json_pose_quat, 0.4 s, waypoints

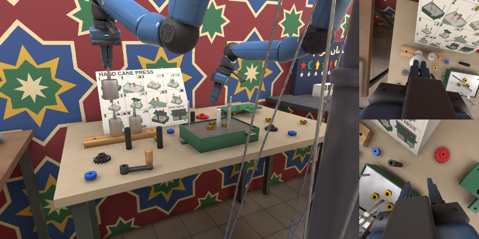R 516 -35 131, 24 24 -94, 71 -71 0, 42. L 511 423 307, 33 0 -94, 0 -100 0, 8. Base. Camera -348 510 337, 88 -38 -29, -40 -92 -2
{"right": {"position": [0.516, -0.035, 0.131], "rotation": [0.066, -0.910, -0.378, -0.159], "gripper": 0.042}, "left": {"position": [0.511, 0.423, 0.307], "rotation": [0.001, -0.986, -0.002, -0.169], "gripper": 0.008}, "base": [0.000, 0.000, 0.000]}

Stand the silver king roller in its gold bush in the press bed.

{"right": {"position": [0.515, -0.036, 0.132], "rotation": [0.066, -0.910, -0.378, -0.160]}, "left": {"position": [0.469, 0.278, 0.332], "rotation": [0.000, -0.985, 0.002, -0.173], "gripper": 0.000}}
